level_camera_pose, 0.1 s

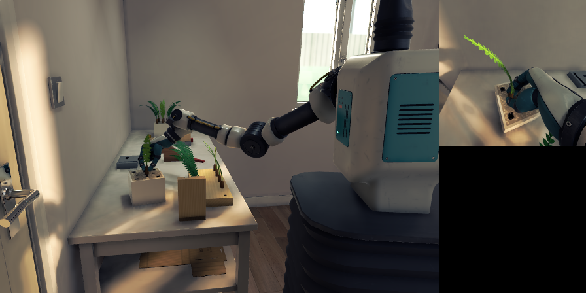R -271 374 1077, -17 87 -46, -97 -6 25, 7, tips 16 35 124, 23 56 125, 7 57 125, -10 43 56, -22 41 51. Base. Camera 1269, 0 26 97, 100 -1 0
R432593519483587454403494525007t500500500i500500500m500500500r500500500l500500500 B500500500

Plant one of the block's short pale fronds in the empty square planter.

R432596519483587453404495526000t501513496i499494498m499493497r500499500l501499501
